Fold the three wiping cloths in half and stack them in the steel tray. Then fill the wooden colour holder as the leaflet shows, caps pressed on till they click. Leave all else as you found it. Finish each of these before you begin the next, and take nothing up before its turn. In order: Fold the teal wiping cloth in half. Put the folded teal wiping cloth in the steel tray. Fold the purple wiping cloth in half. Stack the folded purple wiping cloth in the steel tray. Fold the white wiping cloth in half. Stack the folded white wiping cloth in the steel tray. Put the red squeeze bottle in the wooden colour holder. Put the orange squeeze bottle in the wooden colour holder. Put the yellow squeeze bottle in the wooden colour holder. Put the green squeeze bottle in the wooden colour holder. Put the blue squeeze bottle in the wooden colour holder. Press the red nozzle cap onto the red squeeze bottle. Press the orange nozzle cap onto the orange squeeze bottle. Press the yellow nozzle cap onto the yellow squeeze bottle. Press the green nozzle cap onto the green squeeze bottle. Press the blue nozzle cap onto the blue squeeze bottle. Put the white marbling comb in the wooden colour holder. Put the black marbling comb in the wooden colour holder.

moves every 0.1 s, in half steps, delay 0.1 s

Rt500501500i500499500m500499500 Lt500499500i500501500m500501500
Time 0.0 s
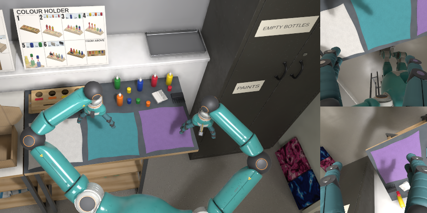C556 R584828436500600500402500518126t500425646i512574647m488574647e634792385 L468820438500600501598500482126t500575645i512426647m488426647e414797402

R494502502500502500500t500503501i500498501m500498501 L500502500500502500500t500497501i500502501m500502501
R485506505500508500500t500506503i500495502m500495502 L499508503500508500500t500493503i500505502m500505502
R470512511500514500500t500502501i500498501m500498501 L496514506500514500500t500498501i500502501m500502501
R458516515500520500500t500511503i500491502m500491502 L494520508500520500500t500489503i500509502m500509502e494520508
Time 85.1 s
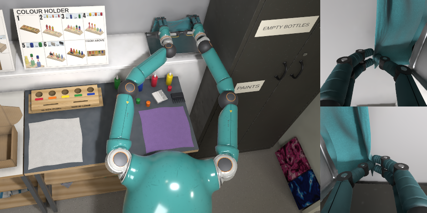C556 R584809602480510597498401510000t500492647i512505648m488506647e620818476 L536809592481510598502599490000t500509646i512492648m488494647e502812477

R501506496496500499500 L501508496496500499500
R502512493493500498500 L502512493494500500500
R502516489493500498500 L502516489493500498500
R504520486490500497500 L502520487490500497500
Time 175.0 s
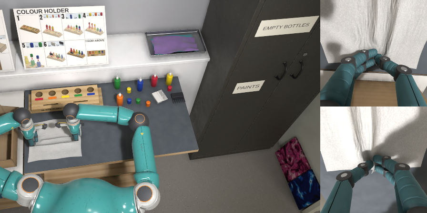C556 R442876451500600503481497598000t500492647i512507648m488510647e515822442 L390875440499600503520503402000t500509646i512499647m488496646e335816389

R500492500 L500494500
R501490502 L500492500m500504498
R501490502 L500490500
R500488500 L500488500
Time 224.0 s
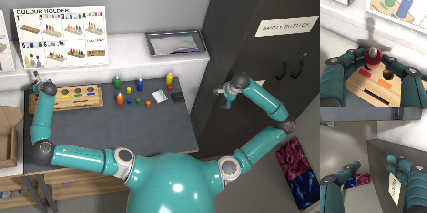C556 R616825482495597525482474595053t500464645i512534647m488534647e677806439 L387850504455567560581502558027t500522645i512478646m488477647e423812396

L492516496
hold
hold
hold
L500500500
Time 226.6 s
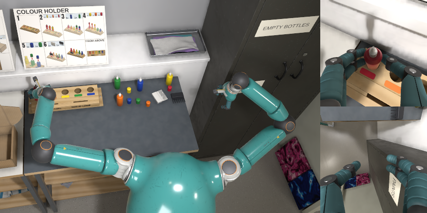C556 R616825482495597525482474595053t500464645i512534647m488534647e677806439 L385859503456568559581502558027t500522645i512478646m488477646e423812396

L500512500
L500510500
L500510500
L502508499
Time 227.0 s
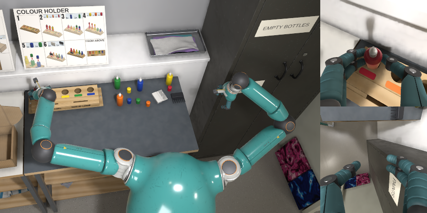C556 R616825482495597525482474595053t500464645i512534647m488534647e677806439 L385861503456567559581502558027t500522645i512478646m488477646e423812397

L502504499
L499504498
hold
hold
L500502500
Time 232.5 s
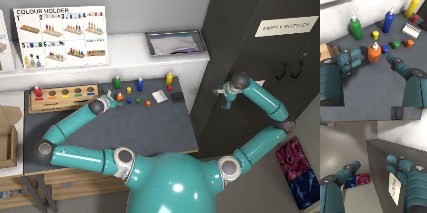C556 R616825482495597525482474595053t500464645i512534647m488534647e677806439 L485856496531564570591500459051t500535645i512467646m488467647e422814397

L508518512501500502500t500496500i500503500m500503500
L509520514t500497500
L509520514501500502500t500497500
L509520514i500502500m500502500
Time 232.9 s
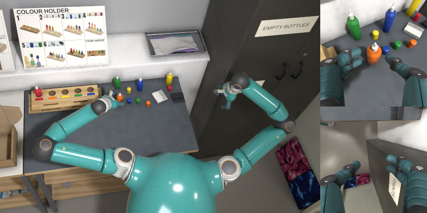C556 R616825482495597525482474595053t500464645i512534647m488534647e677806439 L487860499531564570591501459046t500532645i512468647m488469647e422814401

L508518512501500502500t500496500i500503500m500503500
L508516510t500499500i500502500m500501500
L505512509501500502500
L503508508
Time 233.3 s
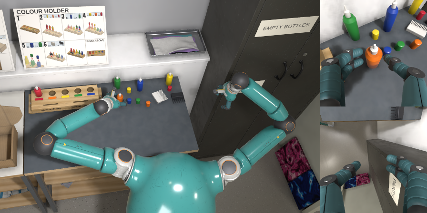C556 R616825482495597525482474595053t500464645i512534647m488534647e677806439 L489864501530564570591502459041t500529646i512471646m488471647e422815406

Lt500501500
hold
hold
Lt500491500i500508500m500508500
Lt500498500i500501500m500501500
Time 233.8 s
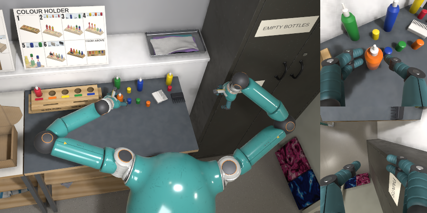C556 R616825482495597525482474595053t500464645i512534647m488534647e677806439 L489865502530564570591503459041t500530646i512471646m488471647e422815408

Lt500495499i500504499m500504499
Lt500495500i500505500m500505500
Lt500495500i500504500m500505500
Lt500501500i500504500m500504500
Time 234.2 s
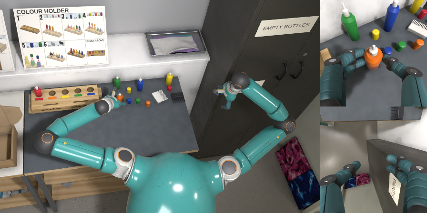C556 R616825482495597525482474595053t500464645i512534647m488534647e677806439 L489865502530564570591503459030t500524646i512477646m488476646e422815408

Lt500497499i500501500m500501500
Lt500492498i500504499m500504499
Lt500487496i500506498m500506498
Li500507498m500507498
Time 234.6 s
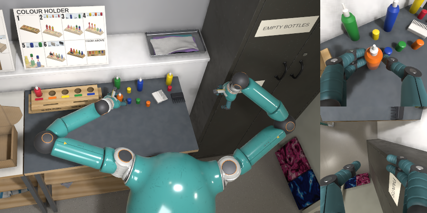C556 R616825482495597525482474595053t500464645i512534647m488534647e677806439 L489865502530564570591503459028t500523645i512477647m488477647e422815408

Lt500489496i500509497m500509497
hold
hold
L500486500
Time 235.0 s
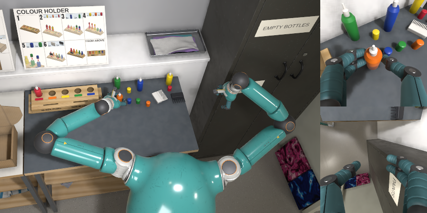C556 R616825482495597525482474595053t500464645i512534647m488534647e677806439 L489865502530564570591503459027t500522645i512478646m488478646e422815408

L500470500
L500452500
L498438501
L488434502500494500500
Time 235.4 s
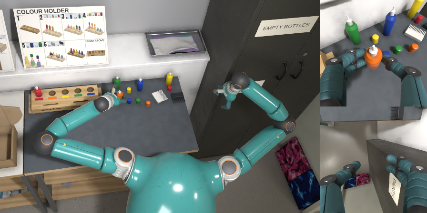C556 R616825482495597525482474595053t500464645i512534647m488534647e677806439 L489857502530564570591503459027t500522645i512478646m488478646e422815407

L472444504500488500500
L448464508500482500500e497504478
L427482511499474498500
L419492511499470498500
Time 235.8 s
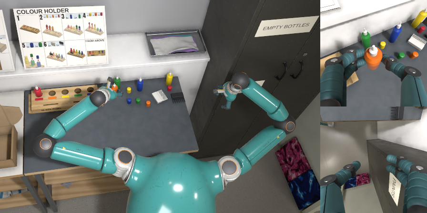C556 R616825482495597525482474595053t500464645i512534647m488534647e677806439 L480846503522564573595502469027t500522645i512478646m488478646e422814403

L417496512499470498500
L419494511500470500500
L417494510500470500500
L417494510500468500500
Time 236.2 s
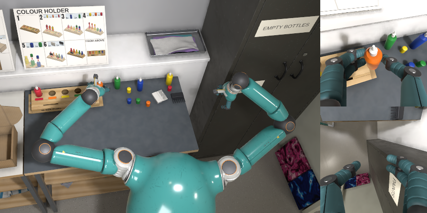C556 R616825482495597525482474595053t500464645i512534647m488534647e677806439 L462845506506564576600501492027t500522645i512478646m488478646e422814398

L416496508500468500500e499504490
L413498507500470500500
L415498504500470500500
L414500503498468501500
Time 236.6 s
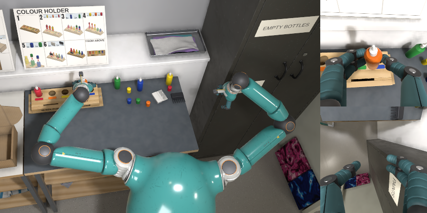C556 R616825482495597525482474595053t500464645i512534647m488534647e677806439 L442844507488564576599500515027t500522645i512478646m488478646e422814395

L412500503498468501500
L412500503501470502500
L411502501499470503500e498504507
L411502501498470501500
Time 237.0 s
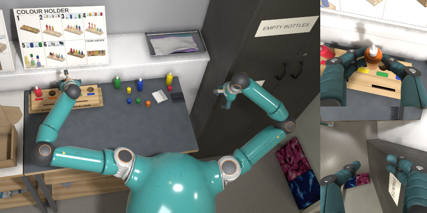C556 R616825482495597525482474595053t500464645i512534647m488534647e677806439 L422844507471565570593501538027t500522645i512478646m488478646e422813394

L416506502498472501500
L432522498499480503500
L450534496501490502500
L466534495
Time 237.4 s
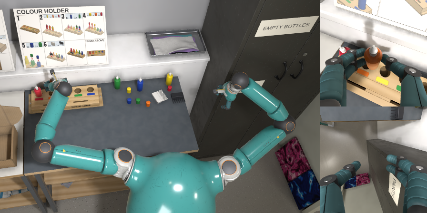C556 R616825482495597525482474595053t500464645i512534647m488534647e677806439 L405847507459565564585502553027t500522645i512478646m488478646e422813397

L479528495500498500500
L490516497
hold
hold
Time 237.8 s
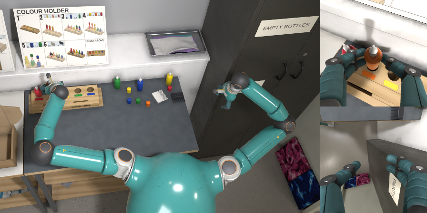C556 R616825482495597525482474595053t500464645i512534647m488534647e677806439 L401852506458565563584502554027t500522645i512478646m488478646e422813396

hold
L502500499
L502502499503500501500
L501506497
L501508496502500499500
L499508498502500499500
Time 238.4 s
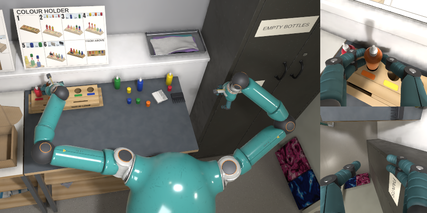C556 R616825482495597525482474595053t500464645i512534647m488534647e677806439 L402853506458564564584502554027t500522645i512478646m488478646e422813395

L500510500
L502510499
L502510499
L499510498
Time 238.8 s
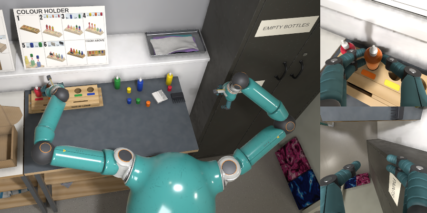C556 R616825482495597525482474595053t500464645i512534647m488534647e677806439 L402855506458564564584501554027t500522645i512478646m488478646e422812395

L500510500
L500510500
L500510500
L500510500
